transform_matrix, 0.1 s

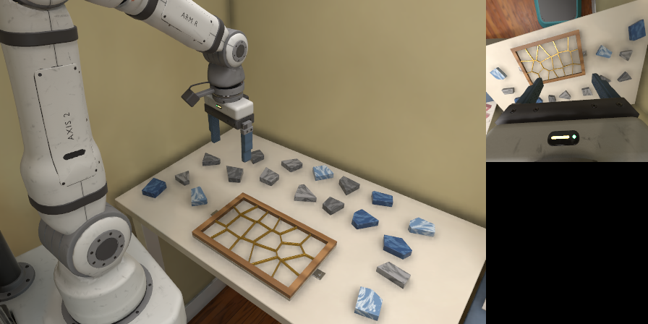R 412 66 263, 0 0 -100, -3 100 0, 98. Camera -22 -525 729, 51 64 -57, 77 -64 -3
matrix: -1.000 -0.026 0.001 0.412 -0.026 1.000 -0.001 0.066 0.000 -0.001 -1.000 0.263; gripper: 0.098

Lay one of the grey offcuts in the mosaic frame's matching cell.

matrix: -0.991 -0.130 0.001 0.413 -0.130 0.991 -0.001 0.095 0.000 -0.001 -1.000 0.241; gripper: 0.058
